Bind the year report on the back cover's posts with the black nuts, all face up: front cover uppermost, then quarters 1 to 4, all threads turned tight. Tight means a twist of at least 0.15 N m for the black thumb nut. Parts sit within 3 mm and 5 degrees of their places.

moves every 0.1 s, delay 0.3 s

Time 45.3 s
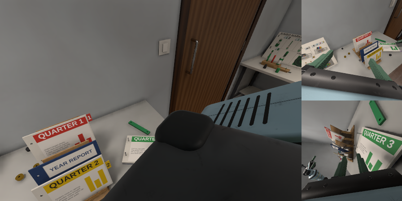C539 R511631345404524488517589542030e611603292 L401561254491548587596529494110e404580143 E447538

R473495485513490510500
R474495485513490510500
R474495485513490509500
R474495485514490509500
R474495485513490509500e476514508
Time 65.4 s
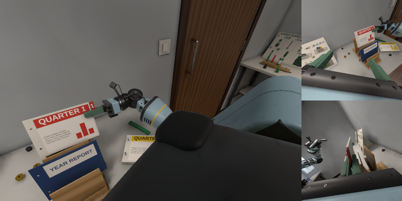C539 R441592349415497448452543577006e547611332 L401561254491548587596529494110e404580143 E447538

R546495495483506495500
R549502492484505495500
R551508490485506496500e550501468
R550514490486506496500e546501461
R550519490486505496500e542499459
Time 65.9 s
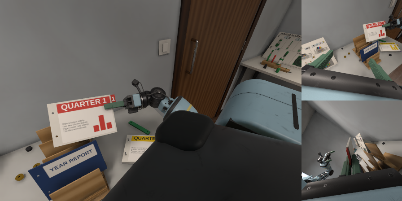C539 R463586350408492462467569564006e572610328 L401561254491548587596529494110e404580143 E447538

R549522491487505496500e537496458
R548527493487505495500e533495457
R547529496487506494500e528493459
R544534499487507493500
R539536504486508493500
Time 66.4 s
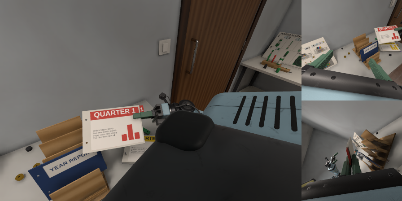C539 R490595345404493474481586547006e597609309 L401561254491548587596529494110e404580143 E447538

R536538510485508493500
R532540514486509492500
R528540516486509492500
R526539516486508493500
R523536515487507494500
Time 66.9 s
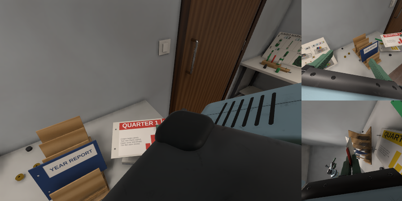C539 R511614348401502488499597524006e609604291 L401561254491548587596529494110e404580143 E447538

R518528511490506495500
R513519507493504497500
R507510503
hold
hold
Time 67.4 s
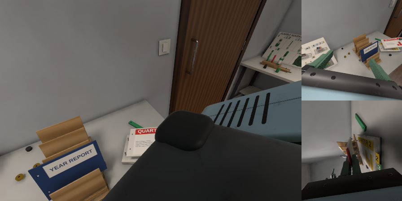C539 R523632356401513500513599501006e612602290 L401561254491548587596529494110e404580143 E447538

R500499500
R499499500
R495500499
R490501498
R487502498500500501500
R487502498
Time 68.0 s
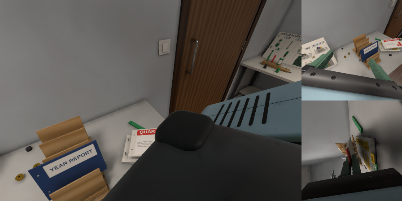C539 R524634356401514501514599500006e612602290 L401561254491548587596529494110e404580143 E447538

R487502498500500501500
R489502499
R493504499500500501500
R497505499
R500505500
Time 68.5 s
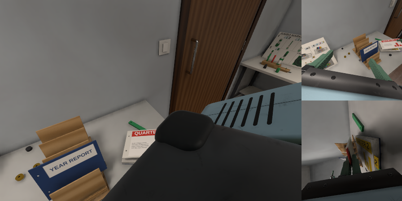C539 R517635355401513501513599500006e610604291 L401561254491548587596529494110e404580143 E447538

R501505500
R500508500500500499500
R499510500
R499507500500500499500
hold
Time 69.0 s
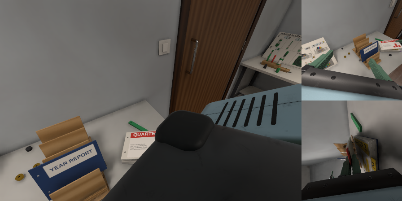C539 R516638355401513500513599500006e608606291 L401561254491548587596529494110e404580143 E447538

hold
R500500500500500500524
hold
hold
hold
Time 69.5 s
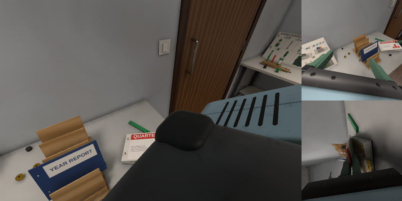C539 R516641355401514501514599500006e607606291 L401561254491548587596529494110e404580143 E447538

R500500500500500499500
R500500500500500493500
R500501500500500487500
R501502500500500485500
R502503500500500484500
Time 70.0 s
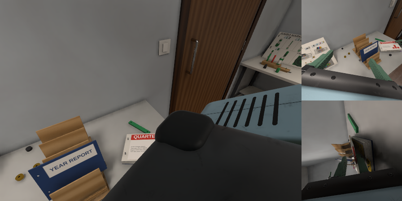C539 R516641355401516501516599500030e608606291 L401561254491548587596529494110e404580143 E447538

R505502500500500485500
R511501500499500488500
R523500500
R532497499500500498500
R533489499
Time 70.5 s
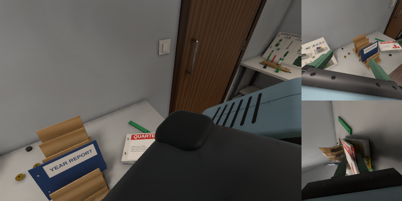C539 R517642355409541501541591501030e616592301 L401561254491548587596529494110e404580143 E447538

R524481499501499501500
R501482496506496504500
R479488493511492507500
R469491492513490509500
R468491492513490510500
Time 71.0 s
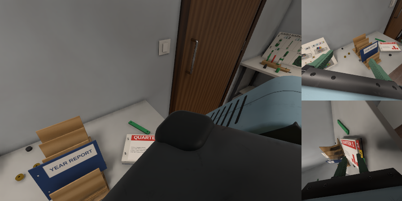C539 R531637355411545500545589502030e622585296 L401561254491548587596529494110e404580143 E447538

R469491492513490510500
R468492491514490509500
R469492491514490509500
R469492491513490509500
R469492491513490509500
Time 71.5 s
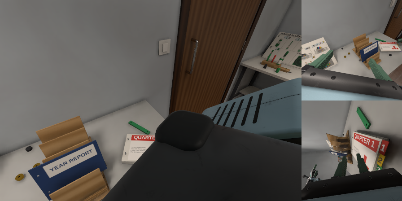C539 R516632350405531493528592528030e616595295 L401561254491548587596529494110e404580143 E447538

R469492490514490509500
R470492490513490509500
R470493491513490509500
R470493491513490509500
R470492490513490509500
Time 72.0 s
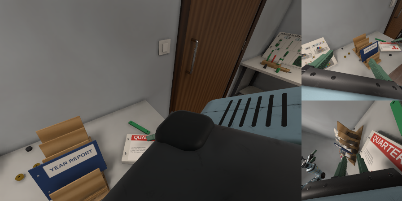C539 R500627345403517482504584554030e605606299 L401561254491548587596529494110e404580143 E447538

R470492490513490509500
R470492490513490510500
R470493490514490510500
R471493490514490509500
R471493490513490509500
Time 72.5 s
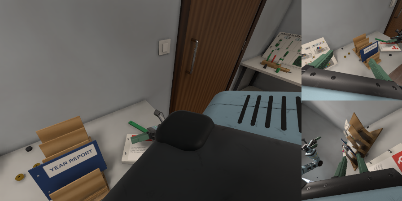C539 R482623339407505464476564573030e592615305 L401561254491548587596529494110e404580143 E447538

R471493491513490509500e467508512
R475494492512491507500e470506510
R480495493509493506500e477504509
R489498496505496504500
R497500499502499501500
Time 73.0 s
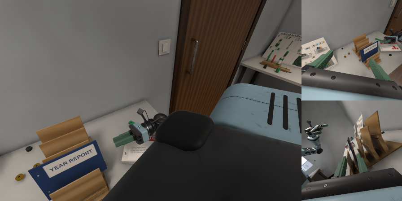C539 R466619334415500448452538579030e575620312 L401561254491548587596529494110e404580143 E447538

R500499500
hold
R498500499
R491500494
R483499488
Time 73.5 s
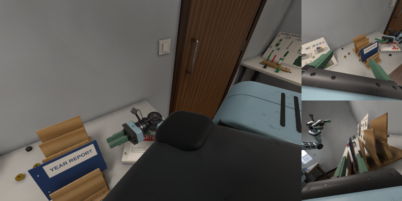C539 R462618332417500444447531579030e568621314 L402561254491548587596529494110e404580143 E447538

R480499486
R481500487
R482500489
R483500489
R490499494
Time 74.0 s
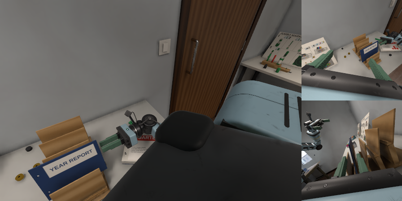C539 R457617328417500444447531579030e565622313 L402561254491548587596529494110e404580143 E447538

R497500498
hold
R500500500500500500470
hold
hold
hold
